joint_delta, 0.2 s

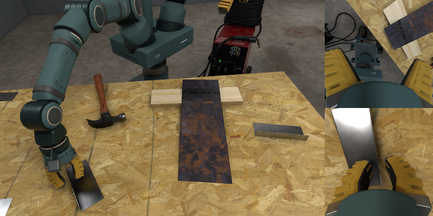R joints 51 52 -12 48 7 49 -48, 465 -771 22, 23 -14 -96, -24 -97 9, 25. L joints -37 43 -1 68 -16 82 40, 544 -102 308, 0 0 -100, 0 -100 0, 87. Torso joints 95. Camera 894 -806 550, -53 52 -67, 73 68 -6

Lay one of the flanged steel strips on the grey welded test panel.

R500500500500500500500475 L500500500500500500500501
